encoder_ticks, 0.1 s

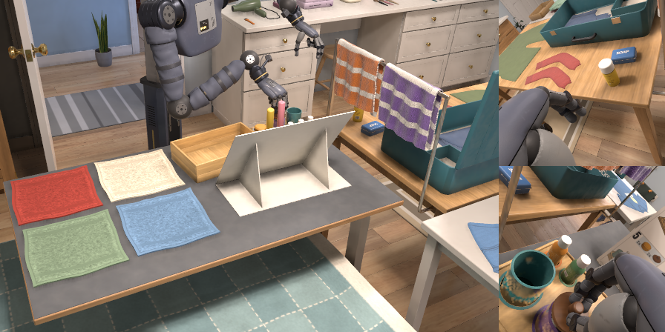R joints 13 4 -46 117 -18 -93 48, 449 -2 109, 9 6 -99, 99 -8 9, 7, tips 16 36 124, 24 59 125, 7 56 125, -10 43 56, -22 42 51. L joints 22 105 -45 138 41 -38 82, 399 351 217, 8 -16 -98, -98 -18 -5, 78, tips 15 0 124, 24 -93 126, 6 -93 125, -10 -40 66, -21 -39 59. Torso joints 763. Base. Camera 1239 -1654 1004, -41 74 -53, 87 50 3
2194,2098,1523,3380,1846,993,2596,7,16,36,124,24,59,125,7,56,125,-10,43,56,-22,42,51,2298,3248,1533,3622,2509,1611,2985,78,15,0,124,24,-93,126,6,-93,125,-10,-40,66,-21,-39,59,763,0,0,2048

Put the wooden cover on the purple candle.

2191,2100,1522,3380,1844,997,2598,0,17,46,121,22,52,123,7,53,124,-10,42,56,-22,42,51,2298,3248,1533,3623,2509,1611,2985,78,15,0,124,24,-93,126,6,-93,125,-10,-40,66,-21,-39,59,763,0,0,2048
